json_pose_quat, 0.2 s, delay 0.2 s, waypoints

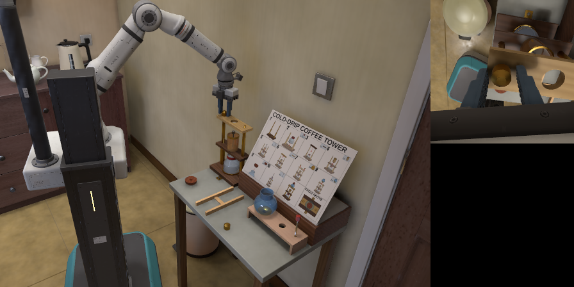R 95 -577 293, 0 -1 -100, -82 -57 0, 36. Base. Camera -1246 -141 929, 83 -25 -49, -27 -96 3
{"arm": {"position": [0.095, -0.577, 0.293], "rotation": [0.002, 0.885, -0.466, 0.002], "gripper": 0.036}, "base": [0.000, 0.000, 0.000]}

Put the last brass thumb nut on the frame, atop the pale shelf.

{"arm": {"position": [0.095, -0.577, 0.297], "rotation": [0.000, 0.886, -0.465, 0.002], "gripper": 0.040}, "base": [0.000, 0.000, 0.001]}
